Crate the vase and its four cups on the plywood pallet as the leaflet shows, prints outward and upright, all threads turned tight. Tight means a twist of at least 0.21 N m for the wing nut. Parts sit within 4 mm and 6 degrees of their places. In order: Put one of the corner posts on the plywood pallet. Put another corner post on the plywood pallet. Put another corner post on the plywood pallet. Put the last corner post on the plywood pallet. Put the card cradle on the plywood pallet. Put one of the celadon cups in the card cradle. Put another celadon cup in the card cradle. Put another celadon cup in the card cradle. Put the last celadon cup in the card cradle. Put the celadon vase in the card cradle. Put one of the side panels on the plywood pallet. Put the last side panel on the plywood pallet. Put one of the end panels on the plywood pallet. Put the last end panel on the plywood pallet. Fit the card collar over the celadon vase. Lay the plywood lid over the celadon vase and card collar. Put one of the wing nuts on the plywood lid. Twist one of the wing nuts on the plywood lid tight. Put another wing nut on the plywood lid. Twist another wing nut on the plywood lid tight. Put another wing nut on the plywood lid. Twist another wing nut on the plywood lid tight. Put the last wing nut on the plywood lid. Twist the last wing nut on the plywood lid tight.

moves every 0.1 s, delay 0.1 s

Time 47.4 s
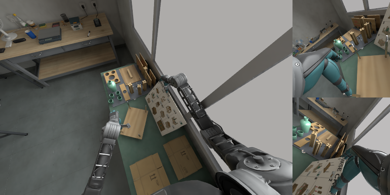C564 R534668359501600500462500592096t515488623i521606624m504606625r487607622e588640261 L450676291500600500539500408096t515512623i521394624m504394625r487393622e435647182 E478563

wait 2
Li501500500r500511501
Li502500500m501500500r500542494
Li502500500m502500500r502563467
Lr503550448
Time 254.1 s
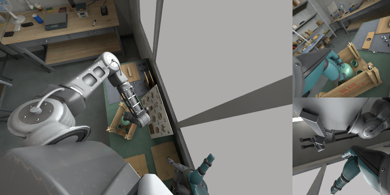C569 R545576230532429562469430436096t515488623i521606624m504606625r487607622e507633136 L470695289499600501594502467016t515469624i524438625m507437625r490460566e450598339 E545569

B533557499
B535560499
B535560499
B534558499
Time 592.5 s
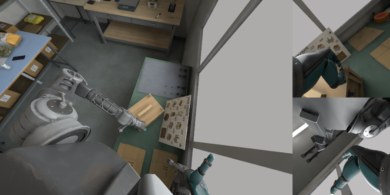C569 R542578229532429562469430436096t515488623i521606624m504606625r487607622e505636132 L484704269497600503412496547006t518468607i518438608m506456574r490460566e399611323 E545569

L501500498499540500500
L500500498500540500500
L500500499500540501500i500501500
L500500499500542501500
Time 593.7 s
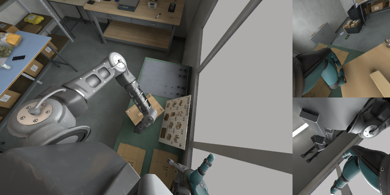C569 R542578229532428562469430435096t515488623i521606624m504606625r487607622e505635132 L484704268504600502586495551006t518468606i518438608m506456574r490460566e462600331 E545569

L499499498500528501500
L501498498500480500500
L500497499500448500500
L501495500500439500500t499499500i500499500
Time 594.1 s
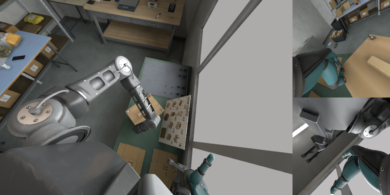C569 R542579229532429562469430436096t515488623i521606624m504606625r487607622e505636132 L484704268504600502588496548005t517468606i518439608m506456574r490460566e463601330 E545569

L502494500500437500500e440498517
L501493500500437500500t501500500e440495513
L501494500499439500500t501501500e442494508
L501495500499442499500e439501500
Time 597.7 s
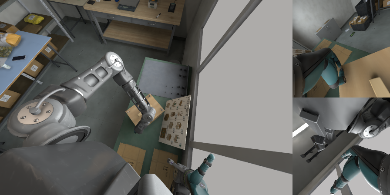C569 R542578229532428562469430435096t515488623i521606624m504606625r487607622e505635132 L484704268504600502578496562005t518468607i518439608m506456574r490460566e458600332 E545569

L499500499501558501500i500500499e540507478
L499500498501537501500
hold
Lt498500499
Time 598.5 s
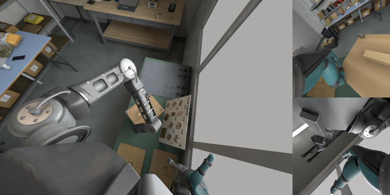C569 R542578228532429562469430436096t515488623i521606624m504606625r487607622e505635131 L484704268504600502596496527006t517468606i518439608m506456574r490460566e466602328 E545569

L501496500500439499500e445501522
L501494500499437500500e442496520
L501493501499437500500t501500500
L501494501500438499500
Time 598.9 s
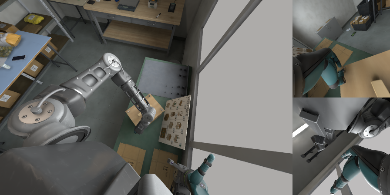C569 R542578228532429562469430436096t515488623i521606624m504606625r487607622e505635131 L484702268501600504541496591005t516468606i518439608m506456574r490460566e443601336 E545569

L501495502500441499500
L501496501499444499500e441501498
L500497501499449499500e443506491
L499499500499454499500
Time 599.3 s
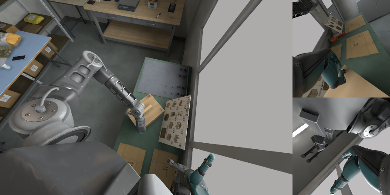C569 R542578228532429562469430436096t515488623i521606624m504606625r487607622e505636131 L484700268498600504463496593006t517468606i518439608m506456574r490460566e419602335 E545569

L500500500500456499500
L500500500500457499500
L499500500500458499500
L499500501500458499500
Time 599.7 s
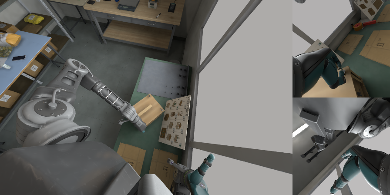C569 R542578228532429562469430436096t515488623i521606624m504606625r487607622e505635131 L484700268497600502417496555006t517468606i518439608m506456574r490460566e401608326 E545569

L500500501500456499500
L500500501501453499500
L500500500501450499500
L500501501501444500500e486532454
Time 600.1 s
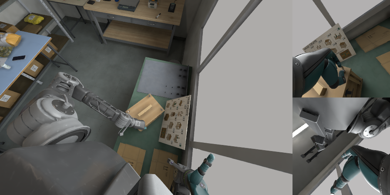C569 R542578228532429562469430436096t515488623i521606624m504606625r487607622e505635131 L484700269496600499400496493006t517468606i518439608m506456574r490460566e388617311 E545569

L500503501501448499500
L501508501501468499500
L500511500501498500500
L501508501502530500500
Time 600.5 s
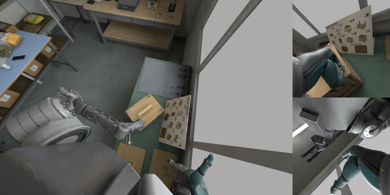C569 R542578228532429562469430436096t515488623i521606624m504606625r487607622e505635132 L484703269497600498413497451006t517468606i518439608m506456574r490460566e387625300 E545569

L501503500501550500500e510474543
L501500501501553500500
L501499500500549500500
L501499498499545500500
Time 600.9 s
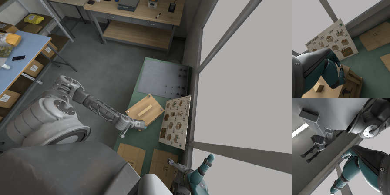C569 R542578228532429562469430436096t515488623i521606624m504606625r487607622e505636131 L484704269497600502402496518006t517468607i518438608m506456574r490460566e392615316 E545569

L501499499499543500500e535478537
L501500498499541500500
L501500498500540500500i500501499
L501500498500540500500
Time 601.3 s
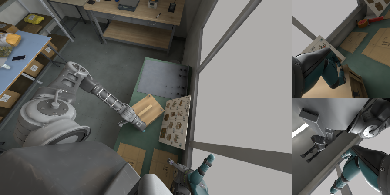C569 R542578228532429562469430436096t515488623i521606624m504606625r487607622e505636131 L484704269498600503423496564006t518468607i518438608m506456574r490460566e403609327 E545569

L500499498500540501500
L500499499500542501500
L500500499500544501500
L500500499500546501500
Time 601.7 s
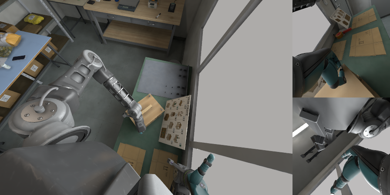C569 R542578228532429562469430436096t515488623i521606624m504606625r487607622e505635132 L484704269500600505478496598006t518468607i518438608m506456574r490460566e430599338 E545569

L499500498500551501500t500499499
L499500498500558501500e555501492
L499500498500563501500
L499500498501564501500t499499499e554507482
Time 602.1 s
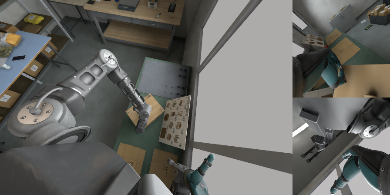C569 R542578229532428562469430436096t515488623i521606624m504606625r487607622e505635132 L484704268503600503553496584006t518468606i518438608m506456574r490460566e451599335 E545569

L498500498501564501500
L498500498501564501500e545509476
L500499499501533501500e516511487
L500498498501485501500
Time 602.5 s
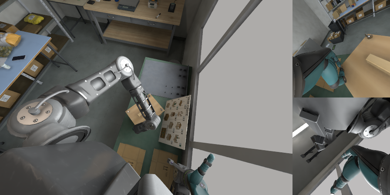C569 R542578228532429562469430436096t515488623i521606624m504606625r487607622e505636132 L484704268504600501597496525006t518468606i518439608m506456574r490460566e466602328 E545569

L500497500500450501500t498499500
L500495500500439500500e444500519
L501494500500437500500e441496517
L501493500500437499500t501501500e439494512
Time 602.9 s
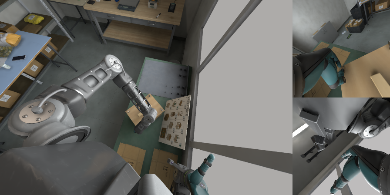C569 R542578228532429562469430436096t515488623i521606624m504606625r487607622e505636131 L484702268502600504551495586005t516467606i518439608m506456574r490460566e445603335 E545569

L501494501499440499500e440495507
L500495501499444499500e446495502
L500497500499448499500e450499497
L500498499499452499500
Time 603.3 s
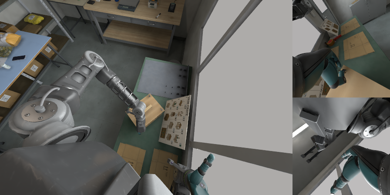C569 R542578228532429562469430436096t515488623i521606624m504606625r487607622e505635131 L484700269499600505473495596006t518468606i518439608m506456574r490460566e423601336 E545569

L500499499499455499500
L500500500499457499500
L499500500500458500500
L499500500500458500500
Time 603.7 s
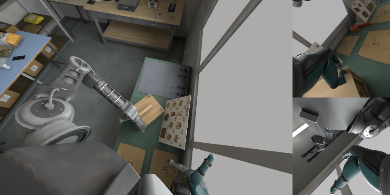C569 R542578228532429562469430436096t515488623i521606624m504606625r487607622e505635131 L484700269497600502422496562006t518468606i518439608m506456574r490460566e404606328 E545569

L500500500500457499500
L500500501501455499500
L500500500501452499500
L500500500501447499500e482529458
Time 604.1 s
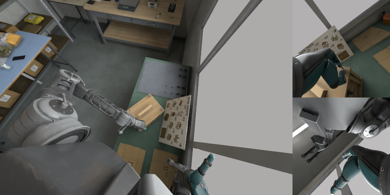C569 R542578228532429562469430436096t515488623i521606624m504606625r487607622e505635131 L484700269496600500400496504006t518468606i518439608m506456574r490460566e390615314 E545569

L500501500501442499500
L501505500501455499500
L500511499t500498500i500502500
L501510501501511500500i500503499
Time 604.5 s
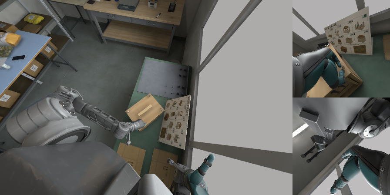C569 R542578228532429562469430436096t515488623i521606624m504606625r487607622e505635132 L484703269497600498414497448005t518468606i518439608m506456574r490460566e387625300 E545569

L501505501501539500500t500500501i500501500
L501501501501552500500t500497499i500503499m500500499e512471545
L500500499500552500500t501491496i502508496m500500497r500500497
L501499498500549500500t501488494i502511494
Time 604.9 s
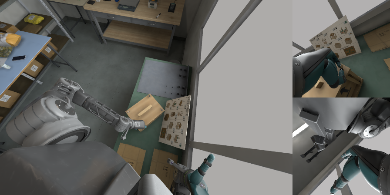C569 R542578228532429562469430436096t515488623i521606624m504606625r487607622e505635131 L484704269496600501400496507000t518464605i518441607m507456573r490460565e392616314 E545569

L500499498499544500500t501492496i502509495m500500497r500500497
L501499498499541500500t499503502i499498502m500500503r500500502
L501499498499539500500t499504502i499496502r500500503e543478534
L501499498500539500500t499505502i499495502m500500502
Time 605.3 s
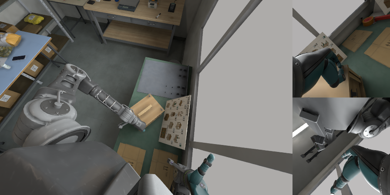C569 R542578228532429562469430436096t515488623i521606624m504606625r487607622e505635131 L484704268498600503422496562000t518464606i518442608m507456574r490460565e405608328 E545569

L500499499500539500500t500502501i500498501m500500501
L500500499500539501500
L500500499500541501500t500499500i500501500e561478516
L500500500500544501500
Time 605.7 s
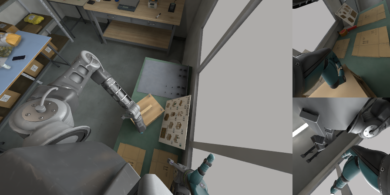C569 R542578228532429562469430436096t515488623i521606624m504606625r487607622e505635132 L484704268500600504466496594003t519466607i518439609m507456574r490460566e428598338 E545569

L500500499500548501500i500502499e540501499
L499500499500554501500
L499501497500558501500t497499499
L499500497500560501500i501503498
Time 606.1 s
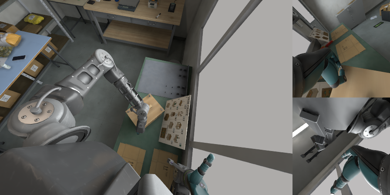C569 R542579228532429562469430436096t515488623i521606624m504606625r487607622e505635132 L484704268502600504528496596004t520466607i518439609m507456574r490460566e440599337 E545569

L499500497500558501500t495498499i501504498e557501483
L499501497501553501500
L499500497501546501500t492497499i501505498e536506482
L499501497501539500500i501506497
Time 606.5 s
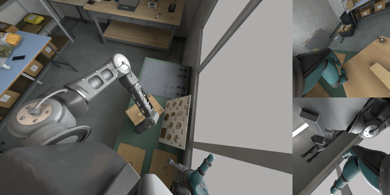C569 R542578228532428562469430436096t515488623i521606624m504606625r487607622e505636132 L484704268504600502590496544004t524466607i518438609m507456574r490460566e464600330 E545569

L499501497500532500500
L499501497500526500500t489498498
L499501497501518501500t488498498i502508496
L499501497501511500500
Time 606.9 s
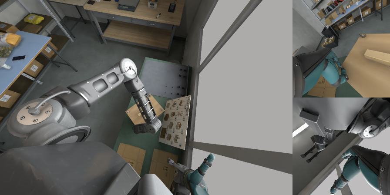C569 R542578229532428562469430436096t515488623i521606624m504606625r487607622e505636131 L484704267504600501599496511004t525466607i518438609m507456574r490460566e471601326 E545569

L500501497500505500500t486497497i502508495
Lt483497496i502509495
Lt484497497
L500501497501500500500t483499497i502507495
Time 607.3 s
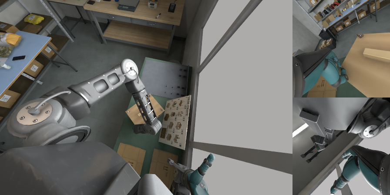C569 R542578229532428562469430436096t515488623i521606624m504606625r487607622e505635131 L484704268504600500600496509004t524466607i518438609m507456574r490460566e471601325 E545569

L500500498501494500500t483500497
L501500499500488500500
L501500499500481500500t483499497i502507495
L501499499500476500500t483499497
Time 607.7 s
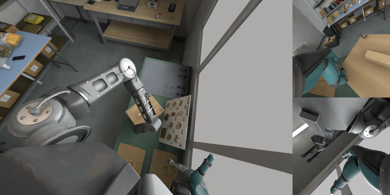C569 R542578229532429562469430436096t515488623i521606624m504606625r487607622e505635131 L484704268504600501596496527005t521467606i518439608m507456574r490460566e466602328 E545569

L501497499500471500500i501506495
L501494499500469500500
L502490498500469500500t488499497e473495512
L502488498500469500500t492498497e473493512
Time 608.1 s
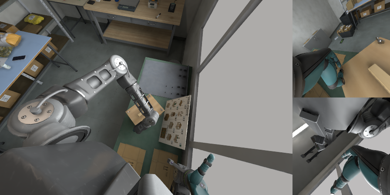C569 R542578228532429562469430436096t515488623i521606624m504606625r487607622e505635131 L484703269503600502579496561007t512469606i518439607m507456574r490460566e457602331 E545569

L502486497500470499500t499499498i501503498
L500484499500476500500t505501501i500498501
L500480500500487500500t508502502i499495503
L501472500t505512502i497484503
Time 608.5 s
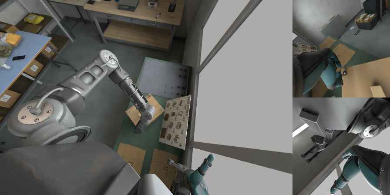C569 R542578228532429562469430436096t515488623i521606624m504606625r487607622e505635131 L484697268502600504551496586005t511469605i519442605m507456574r490460566e446599336 E545569

L500463499t501517508i496475511
L499457500t499517510i497478511e493476509
L499456500t500512508
L499461500
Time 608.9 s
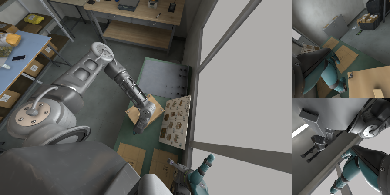C569 R542578228532429562469430436096t515488623i521606624m504606625r487607622e505635131 L484679268503600504550495587038t513488615i515415618m507456574r490460566e441589340 E545569

L499472500t501504502
L500483500
L500493500t501501501
Lt501500500
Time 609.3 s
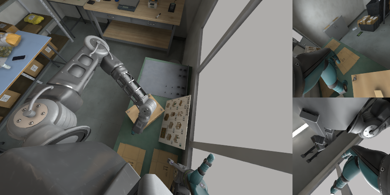C569 R542578228532429562469430436096t515488623i521606624m504606625r487607622e505635131 L484671268502600504550496587042t514492617i515414618m507456574r490460566e439586341 E545569

hold
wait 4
L501500501
hold
hold
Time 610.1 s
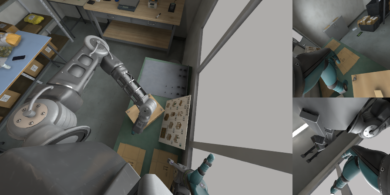C569 R542578228532429562469430436096t515488623i521606624m504606625r487607622e505635132 L484671268502600504550496586042t515492617i515414618m507456574r490460566e439586341 E545569

hold
hold
hold
hold
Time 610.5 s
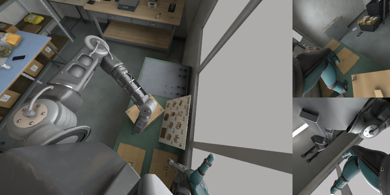C569 R542578228532429562469430436096t515488623i521606624m504606625r487607622e505635132 L484671268502600504550496586042t515492617i515414618m507456574r490460566e439586341 E545569

hold
hold
hold
hold
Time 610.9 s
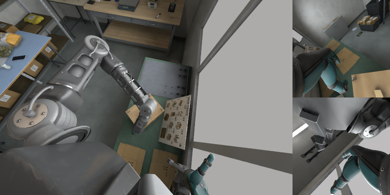C569 R542578228532429562469430436096t515488623i521606624m504606625r487607622e505635132 L484671268502600504550496586042t515492617i515414618m507456574r490460566e439586341 E545569

done
